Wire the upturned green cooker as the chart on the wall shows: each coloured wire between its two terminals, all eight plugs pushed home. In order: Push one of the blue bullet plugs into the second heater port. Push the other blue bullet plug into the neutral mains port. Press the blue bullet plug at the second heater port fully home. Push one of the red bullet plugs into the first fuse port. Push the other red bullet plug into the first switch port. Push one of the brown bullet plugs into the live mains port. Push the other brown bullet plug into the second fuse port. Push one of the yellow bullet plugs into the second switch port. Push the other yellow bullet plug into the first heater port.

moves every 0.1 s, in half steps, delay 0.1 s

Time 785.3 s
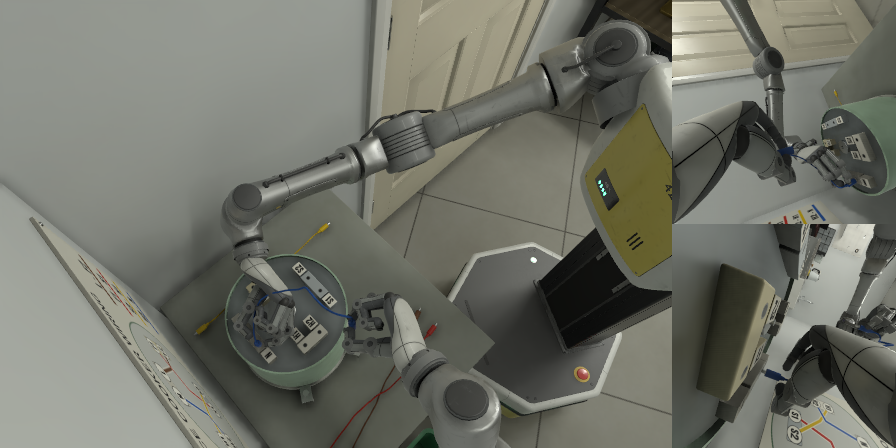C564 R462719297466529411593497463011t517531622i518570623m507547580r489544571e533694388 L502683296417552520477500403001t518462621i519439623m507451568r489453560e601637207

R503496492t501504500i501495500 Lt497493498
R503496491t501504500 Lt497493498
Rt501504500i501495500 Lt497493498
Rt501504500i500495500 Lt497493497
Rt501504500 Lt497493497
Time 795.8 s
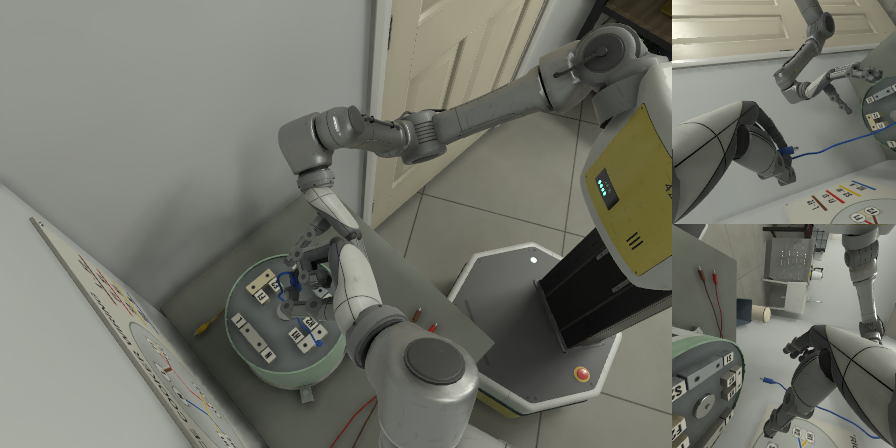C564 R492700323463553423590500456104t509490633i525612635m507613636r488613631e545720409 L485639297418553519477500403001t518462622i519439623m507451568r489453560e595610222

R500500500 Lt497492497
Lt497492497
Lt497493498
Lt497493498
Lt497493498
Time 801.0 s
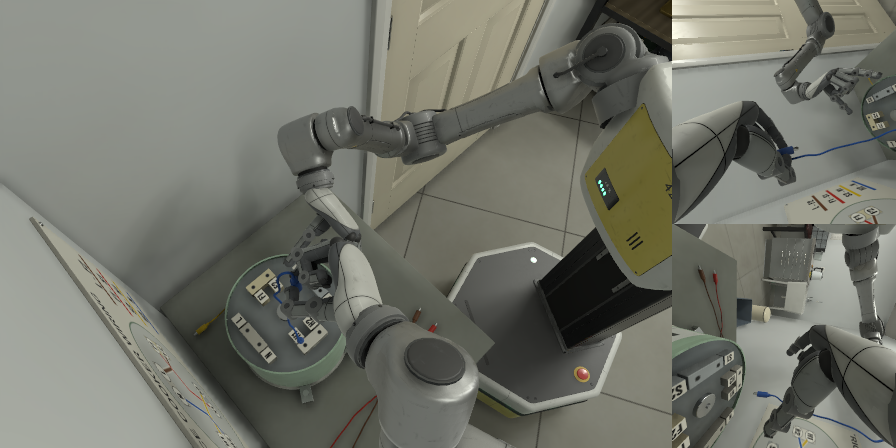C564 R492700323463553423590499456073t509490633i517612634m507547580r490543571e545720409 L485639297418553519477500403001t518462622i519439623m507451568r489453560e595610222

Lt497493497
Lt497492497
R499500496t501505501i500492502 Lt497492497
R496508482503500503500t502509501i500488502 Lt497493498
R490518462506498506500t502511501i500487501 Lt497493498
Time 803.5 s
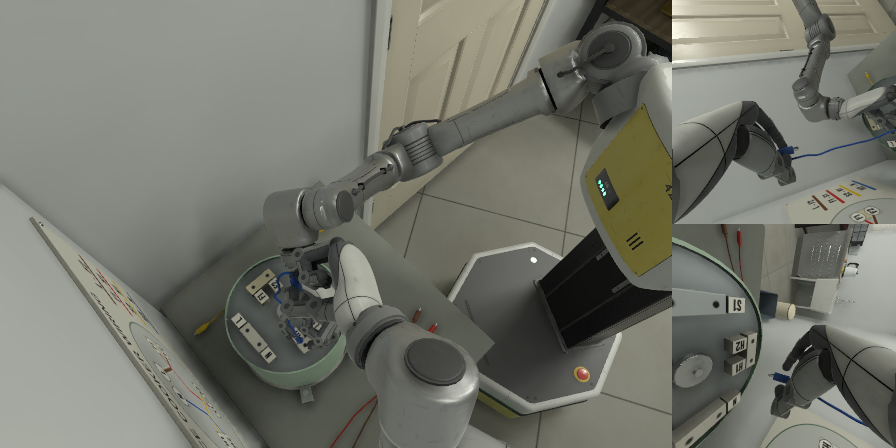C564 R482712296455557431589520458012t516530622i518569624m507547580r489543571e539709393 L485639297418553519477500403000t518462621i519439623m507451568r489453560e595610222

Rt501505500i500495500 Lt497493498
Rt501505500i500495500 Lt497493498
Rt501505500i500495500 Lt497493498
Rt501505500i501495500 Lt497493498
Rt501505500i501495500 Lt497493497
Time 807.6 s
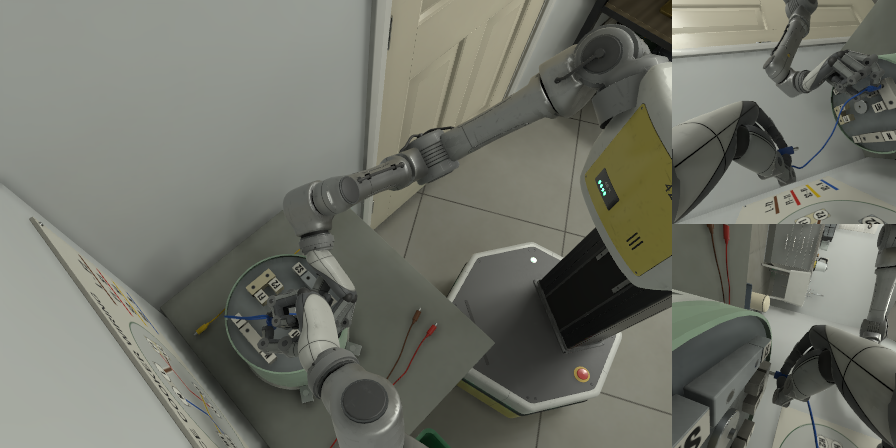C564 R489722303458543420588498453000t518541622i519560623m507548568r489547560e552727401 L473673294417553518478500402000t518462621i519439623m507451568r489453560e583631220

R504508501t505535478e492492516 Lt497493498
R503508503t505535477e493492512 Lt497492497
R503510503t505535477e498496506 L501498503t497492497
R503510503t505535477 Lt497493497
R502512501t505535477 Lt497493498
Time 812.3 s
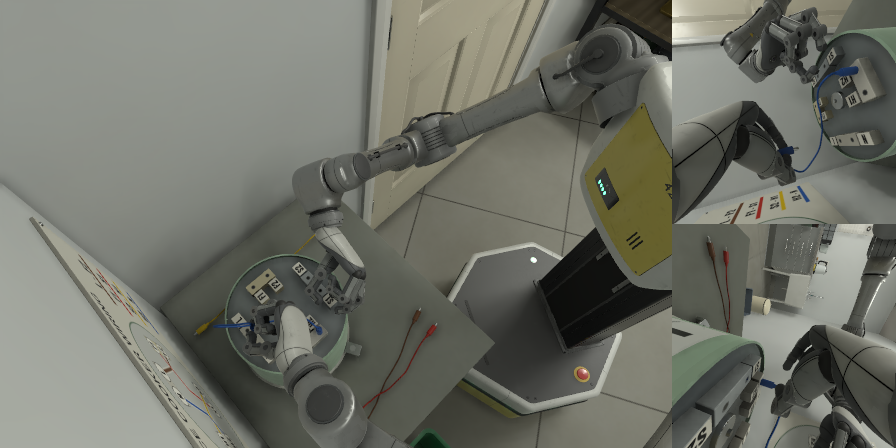C564 R494718314459545421588499453013t516530622i518571624m507547580r489544571e553728415 L461703299417551520479505402001t518462622i519439623m507451568r489453560e571661227

R507498517 L492574505503498503500t497492497
L497554503t497493498
R503498503 L502534501502498501500t497493498
L504516501t497493498
L502504501t497493498
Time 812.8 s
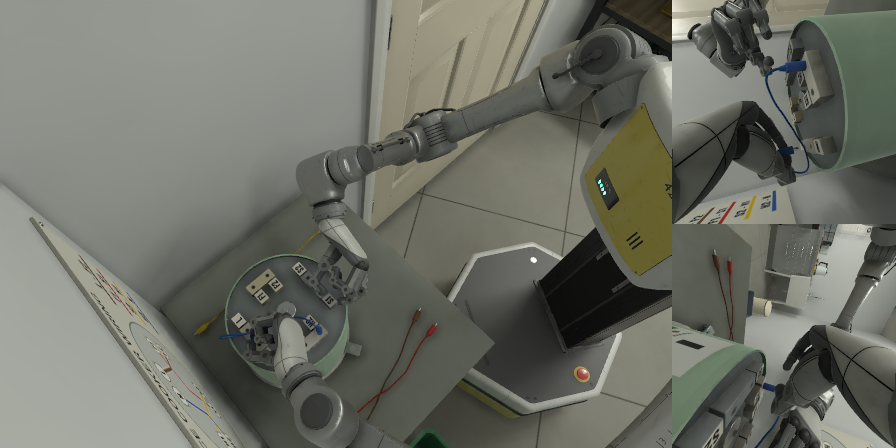C564 R495719317459545421588499453013t516530622i518571624m507547580r489544571e554728417 L459719299416550521481508402001t518462622i519439623m507451568r489453560e571674229

Lt497493497
Lt497493497
Lt497492497
L504498499t497487496i502512495m500500501r500500501
L505500498t498484494i503515492
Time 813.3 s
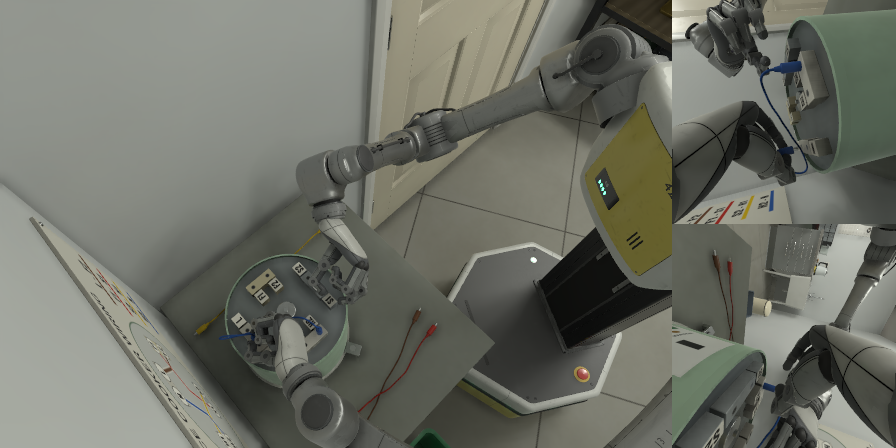C564 R495719317459545421588499453013t516530622i518571624m507547580r489544571e554728416 L459719299416550520481507402000t518462621i519439623m507451568r489453560e571674229

L506504496t498484494
L506508496t498483493i503516491r500500499
L505508498t498484494m500500499
L503506499t498484494i502515492
L502506501t501484494i499516491
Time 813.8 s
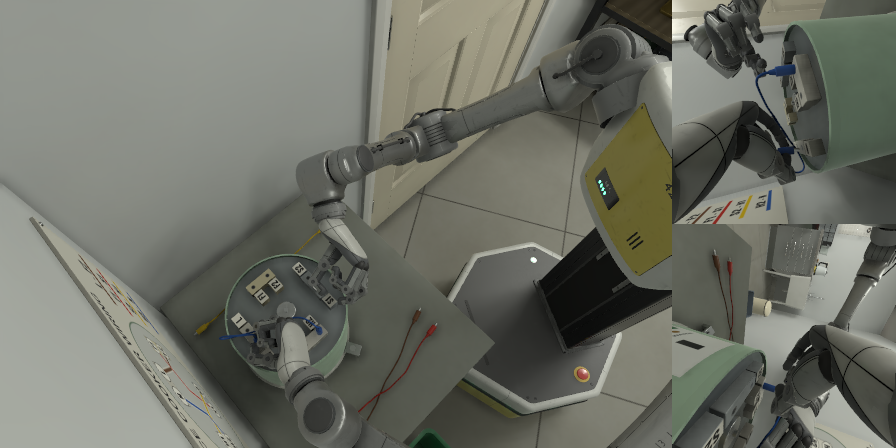C564 R495719317459545421588499453013t516530622i518571624m507547580r489544571e554728416 L459721298416550520481507402000t518460621i524439623m507451568r489453560e572675229

L501504503t501484494
L501502503t501484494
L504504501t501484494
Lt502484494
Lt501484494
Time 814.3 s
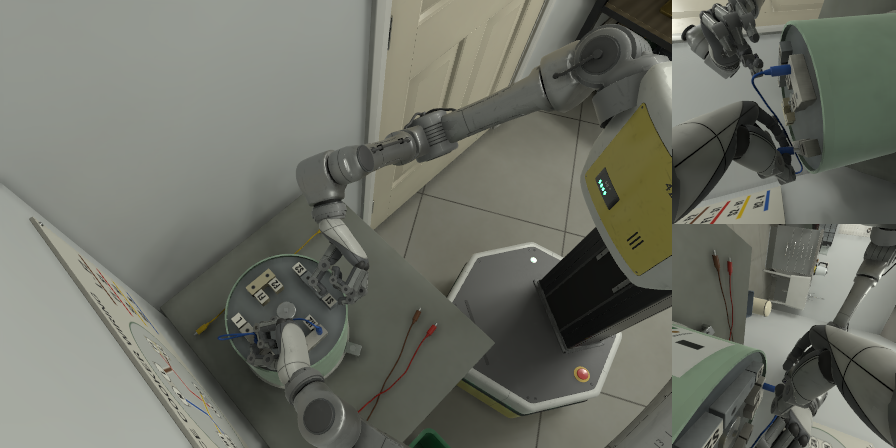C564 R495719317459545421588499453013t516530622i518571624m507547580r489544571e554728416 L459722298416550520481507402000t518460621i522439623m507451567r489453560e572676229

Lt501484494
Lt501484494
Lt501484494
L501504503t501484494
L501506503t501484494
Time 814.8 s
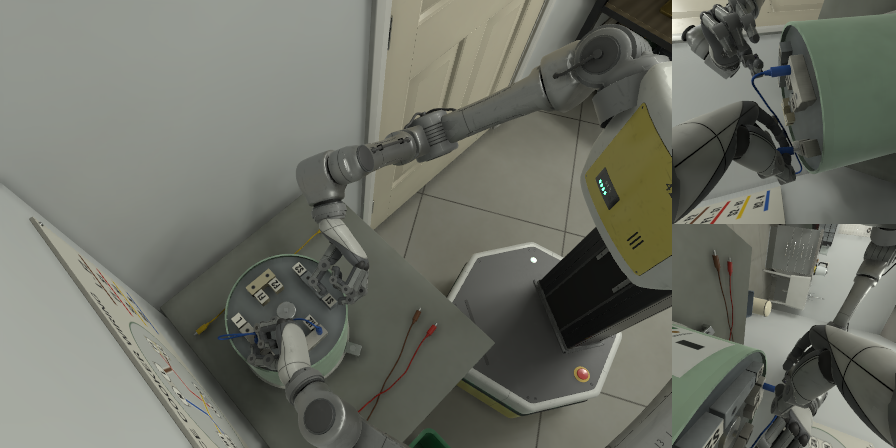C564 R495719317459545421588499453013t516530622i518571624m507547580r489544571e554728416 L459722298416550520481507402000t518460621i522439623m507451567r489453560e572676229

L502508501t501484494
L504510501t501484494
L502512501t501484494
L502514501t501484494
L502516501t501484494
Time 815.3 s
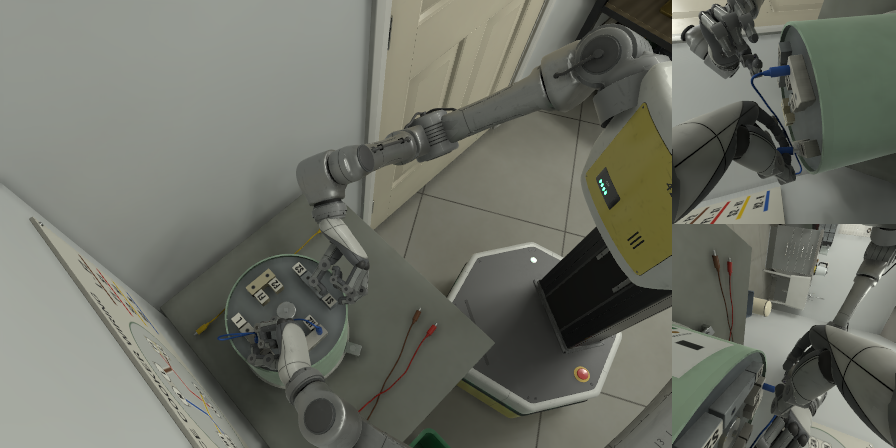C564 R495719317459545421588499453013t516530622i518571624m507547580r489544571e554728416 L459722298416550520481507402000t518460621i522439623m507451567r489453560e572676229

L502516501t501484495
L502514501t501484495
L502512501t501484495
L502508501t501484494
L503506499t501484494
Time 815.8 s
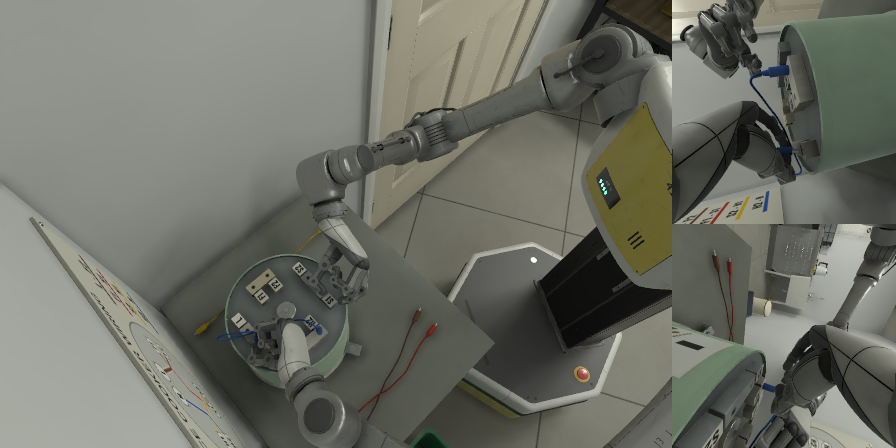C564 R495719317459545421588499453013t516530622i518571624m507547580r489544571e554728416 L459723299416550520481507402000t518460621i522439623m507451567r489453560e571676229

Lt501484494
L502506501t501484494
Lt501484494
Lt501484494
Lt501483494i500517490
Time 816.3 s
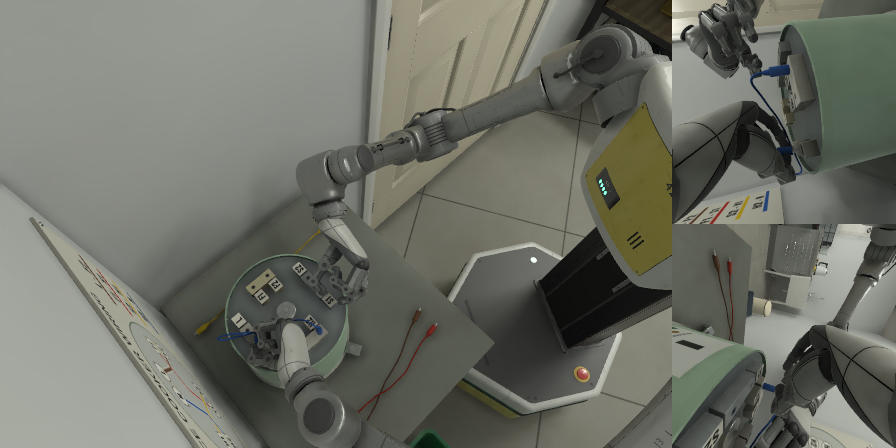C564 R495719317459545421588499453013t516530622i518571624m507547580r489544571e554728416 L459723298416550520481507402000t518460621i522439623m507451567r489453560e572676229

Lt503473487i503526482m500500501r500500501
Lt505465480i505532473
L504504501t504465480i506532473
L505502504t505465480i508532474
L502496505t503470483i506527479m500500499r500500499
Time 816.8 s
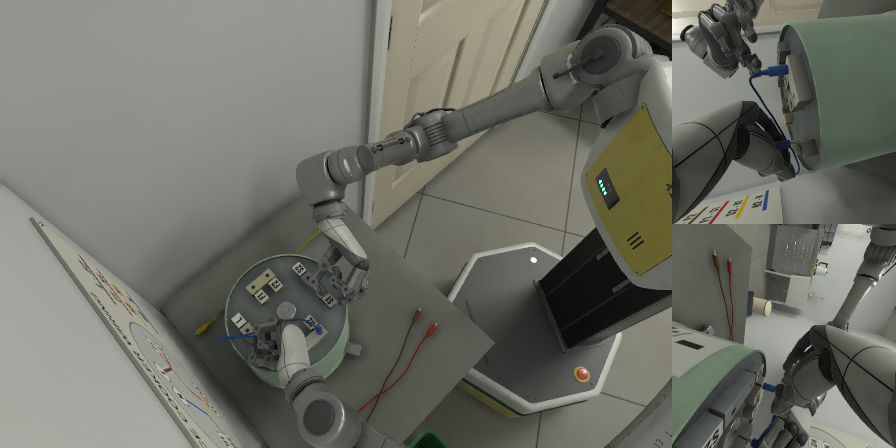C564 R495719317459545421588499453013t516530622i518571624m507547580r489544571e554728416 L459724298416550520481507402000t519454619i520445620m507451568r489453561e572677229

L501492503t499507504i499495504m500501502r500501502
L504496501t499503504i499498504m499502512r500503511
Lt500500502i500501502m499501512
Lt500496501
Lt501495500i501505499
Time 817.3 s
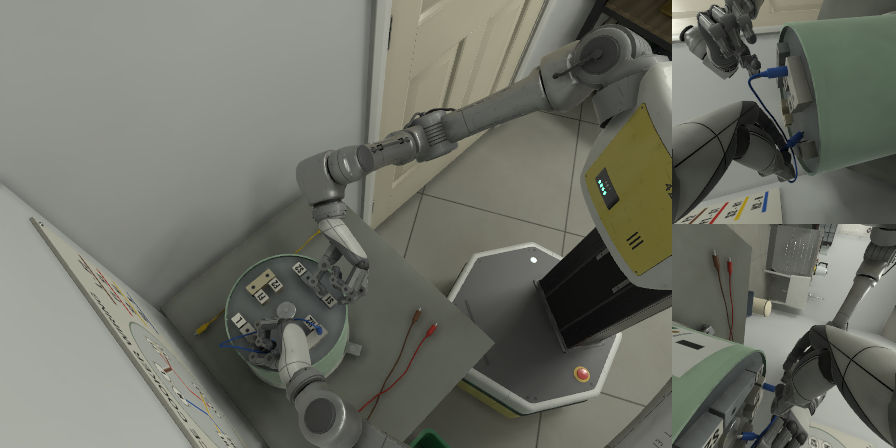C564 R495719317459545421588499453013t516530622i518571624m507547580r489544571e554728416 L460723299416550520481507402000t518457623i520443624m507453579r489456571e572677229

Lt501494500
Lt501492497i501507496r500500499
Lt503477487i504521485m500500497r500500497
Lt505465476i507532472
Lt506462473i509534468m500500496r500500497
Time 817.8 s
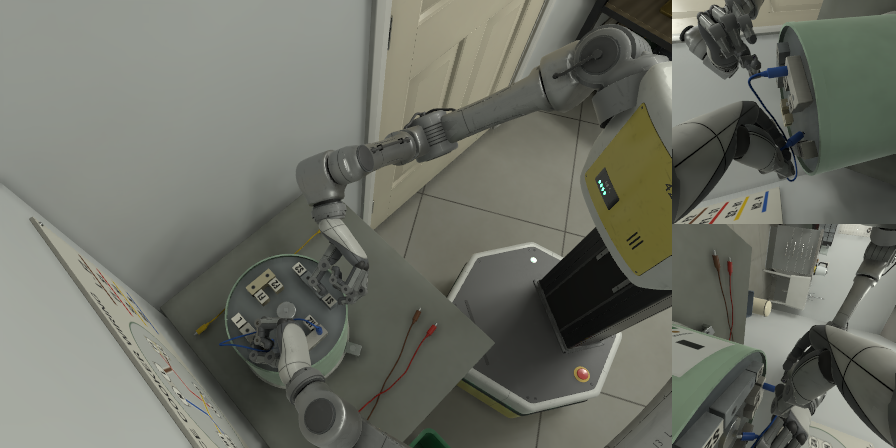C564 R495719317459545421588499453013t516530622i518571624m507547580r489544571e554728416 L460723299416550520481507402000t519453622i520444624m507453578r489456569e572677229

Lt506463475i509534469m500500497r500500497
Lt506464475m500500497r500500497
Lt506464475m500500497r500500497
Lt505465475m500500497r500499497
Lt505466477i509534471
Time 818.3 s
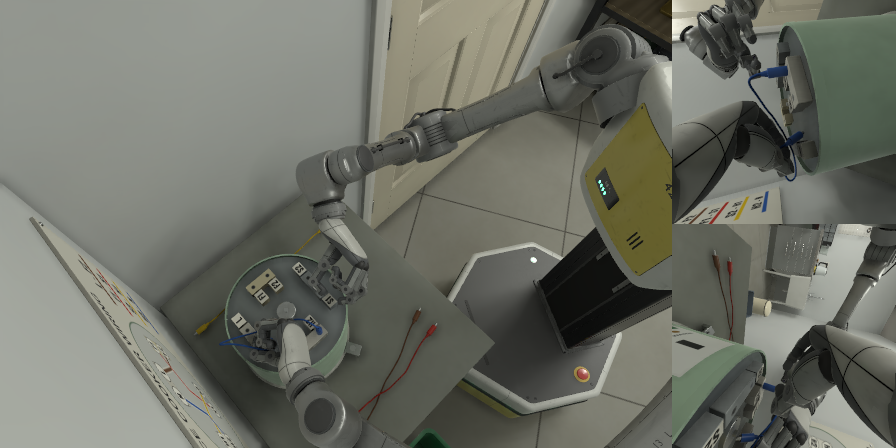C564 R495719317459545421588499453013t516530622i518571624m507547580r489544571e554728416 L460723299416550520481507402000t519452622i520443623m507452573r489456565e572677229

Lt502480487i505522483m500500501r500500501
Lt498507498i500496497m500499504r500501505
Lt496525500i497478500m500499505r500501506
Lt496525502i497476502m500499504r500500506
Li497482502
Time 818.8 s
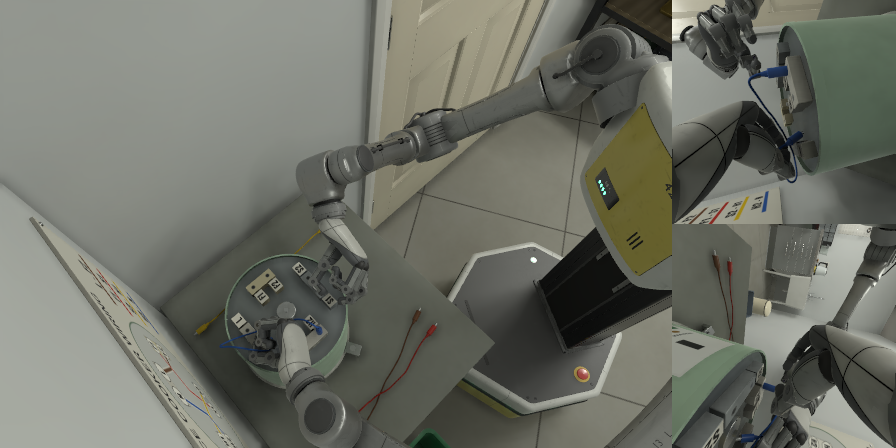C564 R495719317459545421588499453013t516530622i518571624m507547580r489544571e554728416 L460723299416550520481507402009t517466621i518431622m507452577r489457569e572677229

Lm500501503
hold
hold
hold
hold
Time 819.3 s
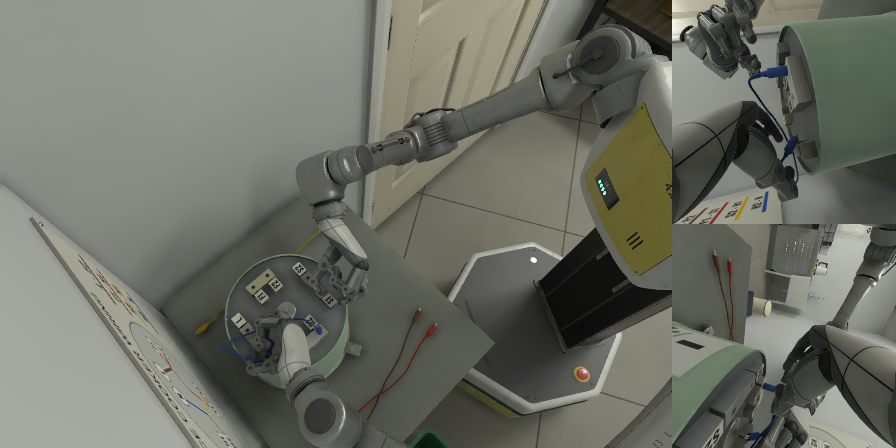C564 R495719317459545421588499453013t516530622i518571624m507547580r489544571e554728416 L460723299416550520481507402026t515479623i517420623m507453580r489456572e572677229

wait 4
L506496500
L511496498
L520496497
L527496495
L537496492
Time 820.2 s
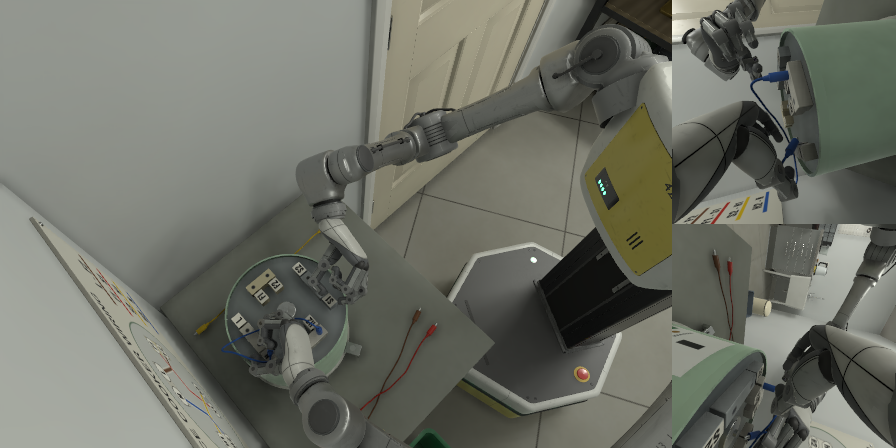C564 R495719317459545421588499453013t516530622i518571624m507547580r489544571e554728416 L462723298416550520481507402026t515479623i517420623m507453580r489456572e575676226

L544494490
L548490490
L548482490
L546472491
L541462492
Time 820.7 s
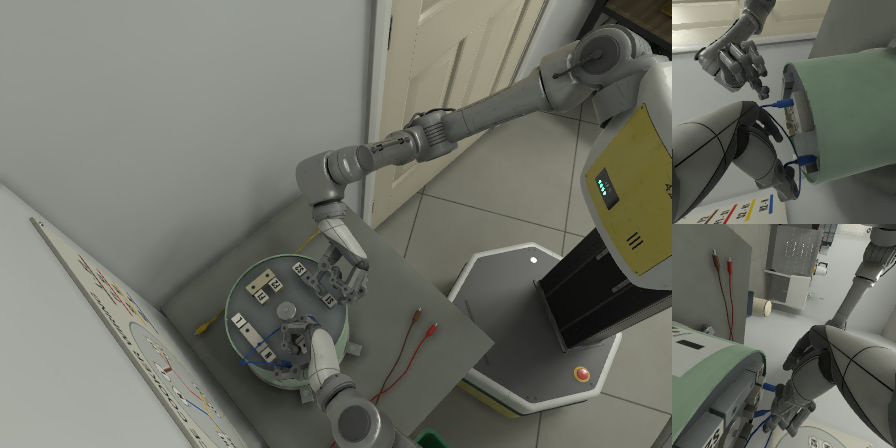C564 R495719317459545421588499453013t516530622i518571624m507547580r489544571e554728416 L474720295416550520481507402026t515479623i517420623m507453580r489456572e583673217

L534452493
L525448496
L515456499
L511470500
L506482500
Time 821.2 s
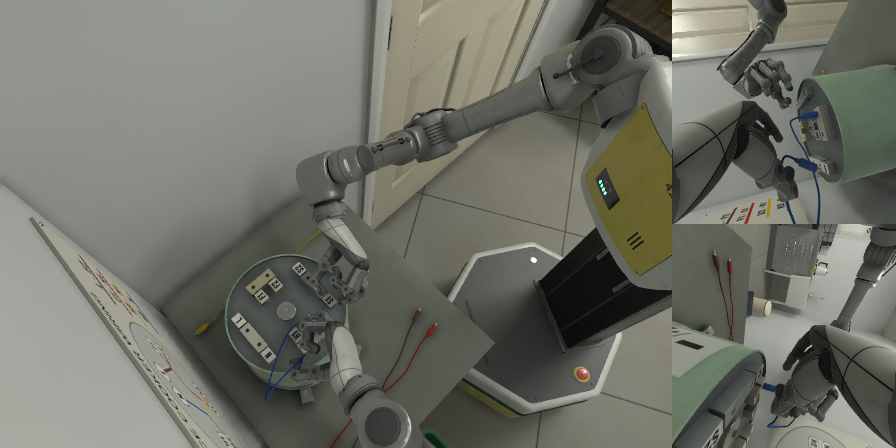C564 R495719317459545421588499453013t516530622i518571624m507547580r489544571e554728416 L481708293416550520481507402026t515479623i517420623m507453580r489456572e588664212

hold
hold
hold
hold
hold
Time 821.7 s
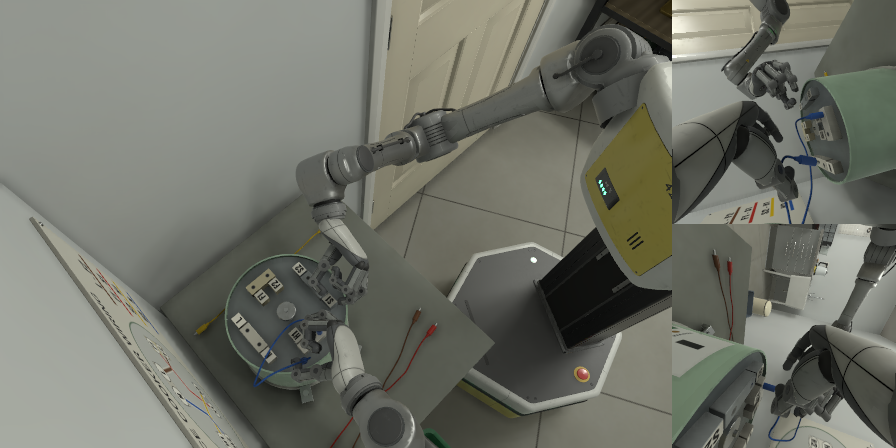C564 R495719317459545421588499453013t516530622i518571624m507547580r489544571e554728416 L481707293416550520481507402026t515479623i517420623m507453580r489456572e588664212

hold
hold
hold
R498502493500498500500 L522500493
R493506483503496499500 L544500484
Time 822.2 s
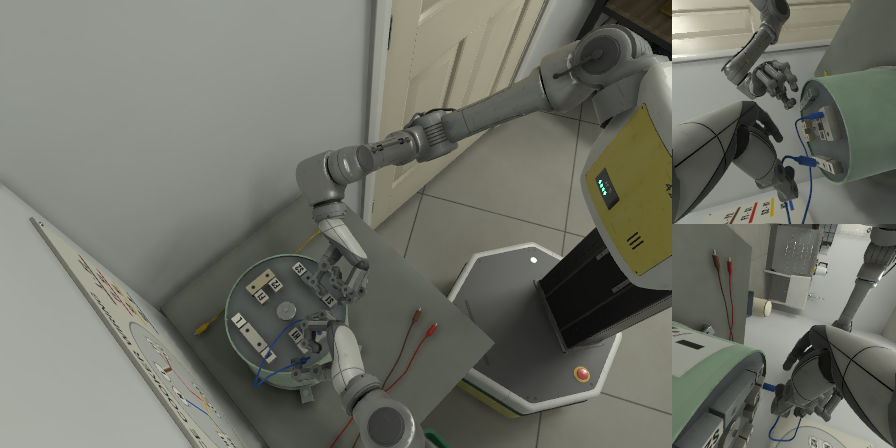C564 R494719317459545421589499454013t516530622i518571624m507547580r489544571e553728416 L483707293416550520481507402026t515479623i517420623m507453580r489456572e589664211

R491510471505494498500 L566500471
R490512464507492498500 L579500465
R488514462507492498500 L575502470
R486512463505492498500 L557500478
R487508470504494499500 L534500487
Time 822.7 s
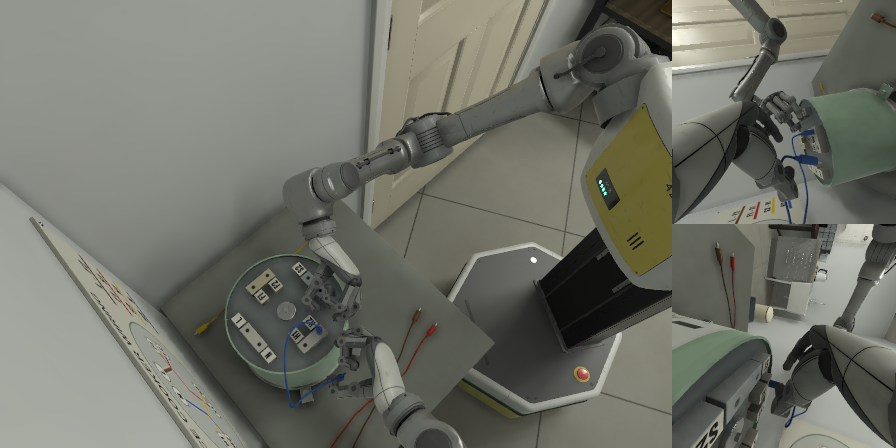C564 R491723307466550420592499461013t516530622i518571624m507547580r489544571e547722407 L501708285416550520481507402026t515479623i517420623m507453580r489456572e606663202

R490506480504496499500 L519500494
R494502487
R498498495 L506498502
R500498500500500500500
L501498503
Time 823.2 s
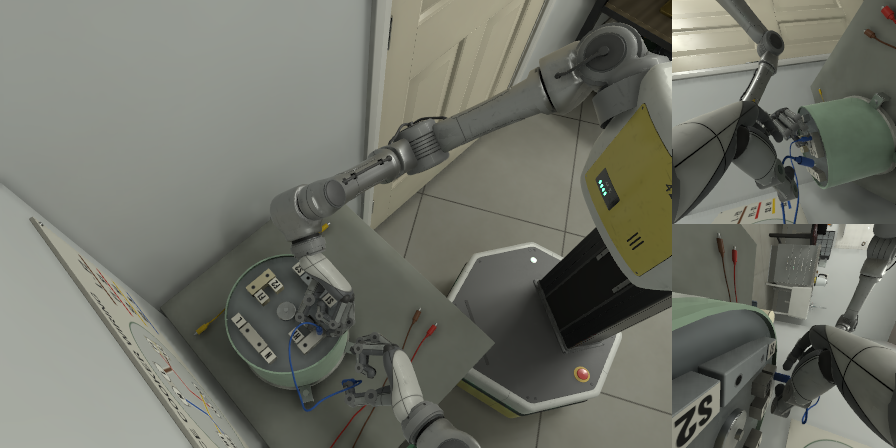C564 R489724303468552421593500462013t516530622i518571624m507547580r489544571e545719403 L503708284416550520481507402026t515479623i517420623m507453580r489456572e609663201

hold
hold
hold
Rt500501500i500499500
Rt501505500i501495500
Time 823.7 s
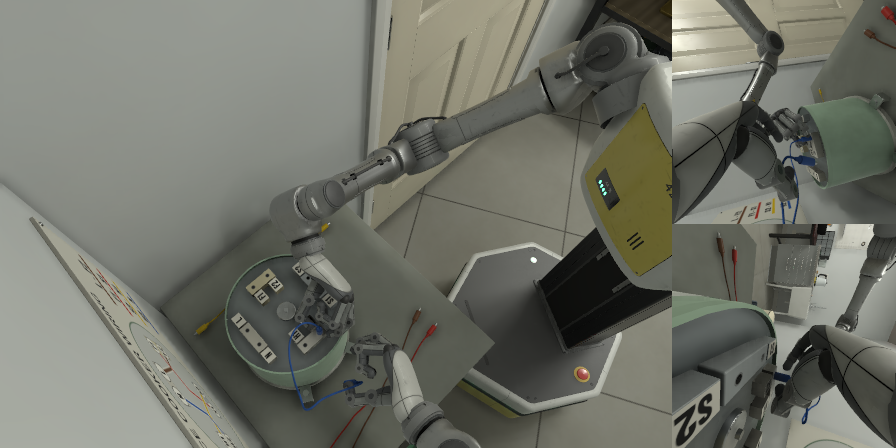C564 R489724303468552421593500463013t516530622i518571624m507547580r489544571e545719403 L503708283416550520481508402026t515479623i517420623m507453580r489456572e608663201

hold
Rt501505500i501495500
Rt501505500i500495500
Rt501505500i500495500
Rt501505500i500495500
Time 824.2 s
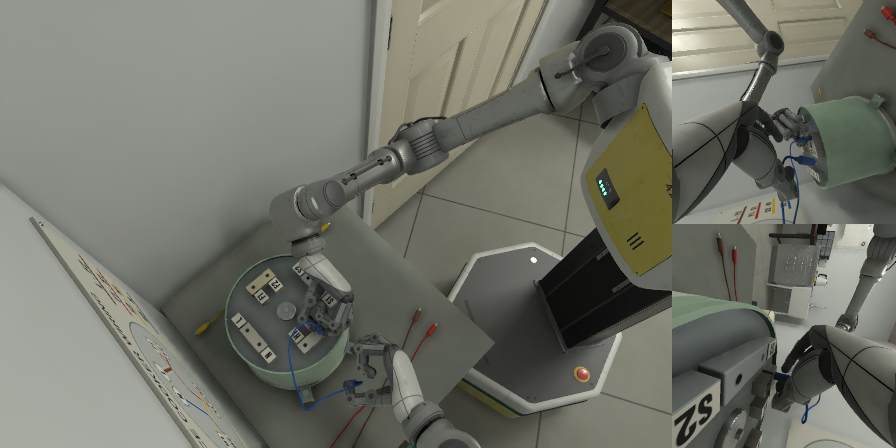C564 R489724303468552421593500462002t517537622i519563624m507547580r489544571e545719403 L503708284416550520481508402026t515479623i517420623m507453580r489456572e608663201

Rt500499500i501495500
Rt500506498i501494497
Rt502521491i504481488m500500497r500500497
Rt505534481i507471477
Rt505537478i508468474m500500496r500500497
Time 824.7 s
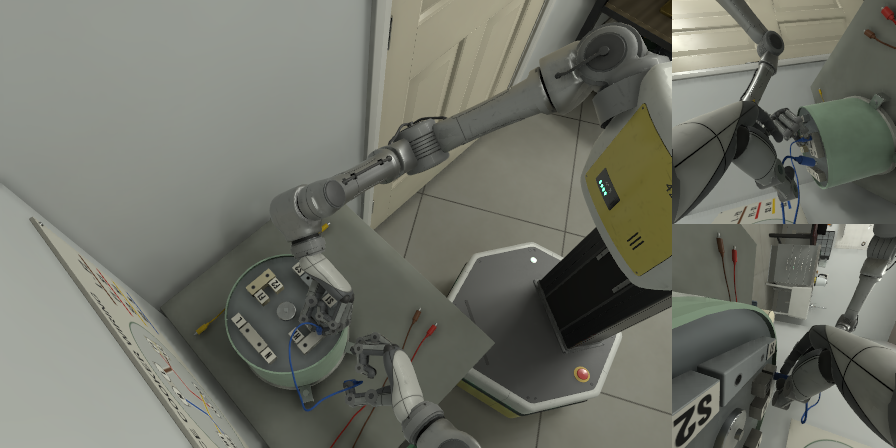C564 R489724303468552421593500462000t518540622i519560623m507547578r489544570e545719403 L503708283416550520481508402026t515479623i517420623m507453580r489456572e608663201

Rt505537478m500500497r500500497
Rt505536478m500500497r500500497
Rt505536478m500500497r500500497
Rt505536478m500500497r500501497
Rt505536478m500500497r500501497
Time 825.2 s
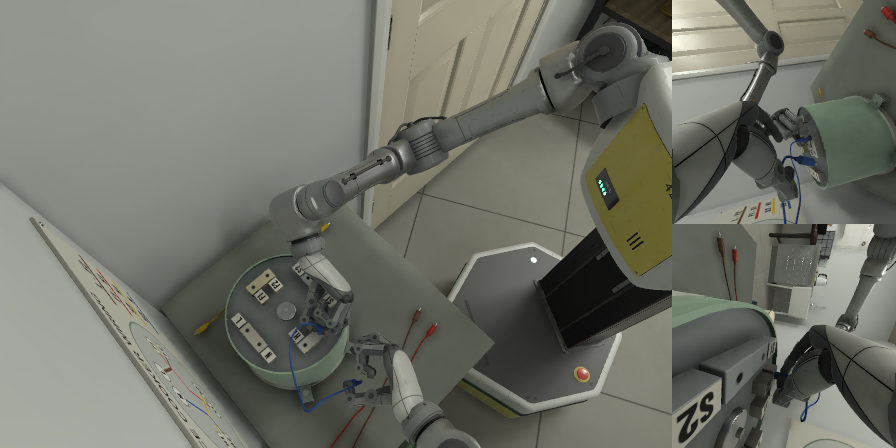C564 R489724303468552421593500462000t518541622i519560623m507547573r489544565e545719403 L503708284416550520481508402026t515479623i517420623m507453580r489456572e608663201

Rt505536478m500500497r500501497
Rt505536478m500500497
R504496501t505536478m500501497r500501498
R504492501t505536478
R504490501t505536478r500501499
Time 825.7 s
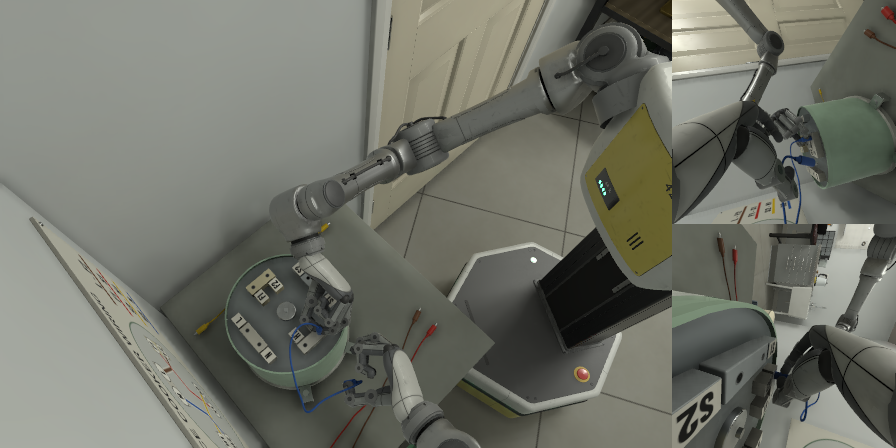C564 R489724303468552421593500462000t518541622i519561623m507548568r489546561e545719403 L503708284416550520481508402026t515479623i517420623m507453580r489456572e608663201

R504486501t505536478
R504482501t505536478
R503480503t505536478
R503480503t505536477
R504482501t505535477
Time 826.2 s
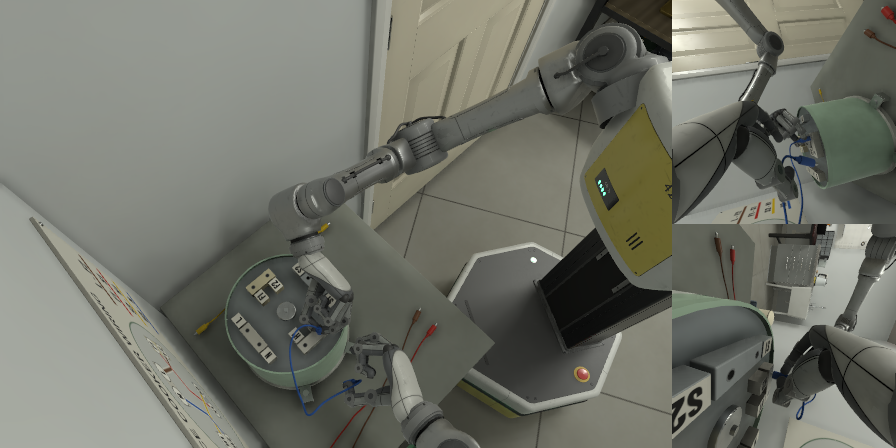C564 R489721303468552421593500462000t518541623i519561623m507548568r489546560e544718403 L503708284416550520481507402026t515479623i517420623m507453580r489456572e608663201

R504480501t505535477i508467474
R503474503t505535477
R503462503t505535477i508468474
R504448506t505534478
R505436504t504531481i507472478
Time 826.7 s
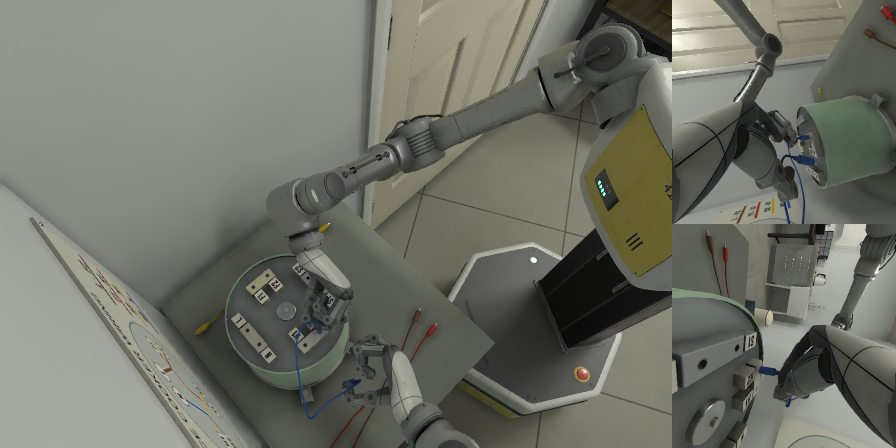C564 R489716302468552421593500463000t519547620i520555620m507548568r489546560e542715403 L503709283416550520481508402026t515479623i517420623m507453580r489456572e608663201

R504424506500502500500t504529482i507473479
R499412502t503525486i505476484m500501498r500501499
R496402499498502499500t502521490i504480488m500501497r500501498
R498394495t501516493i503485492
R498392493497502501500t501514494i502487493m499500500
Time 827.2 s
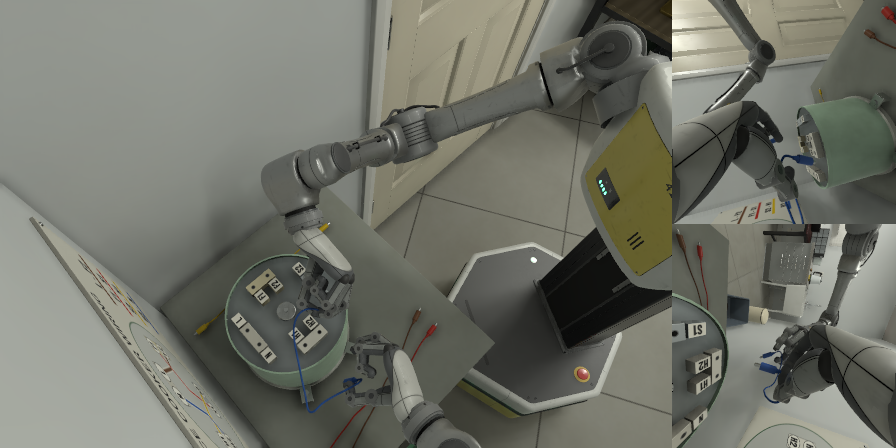C564 R489692302467552421592499461000t519546621i520555621m507549566r489547559e535703401 L503708283416550520481508402026t515479623i517420623m507453580r489456572e608663201

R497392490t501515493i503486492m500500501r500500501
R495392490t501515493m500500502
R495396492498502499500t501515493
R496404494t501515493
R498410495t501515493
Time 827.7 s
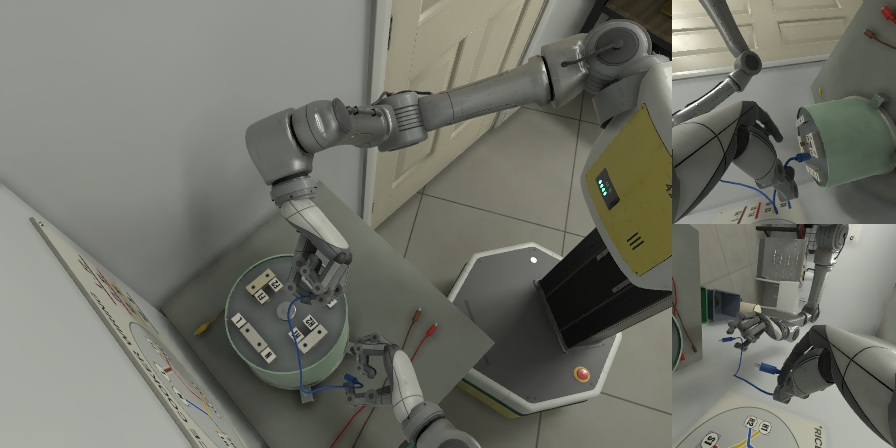C564 R487663299466551421592499460000t519545621i520556622m507549567r489547560e528684396 L503708283416550520481508402026t515479623i517420623m507453580r489456572e608663201

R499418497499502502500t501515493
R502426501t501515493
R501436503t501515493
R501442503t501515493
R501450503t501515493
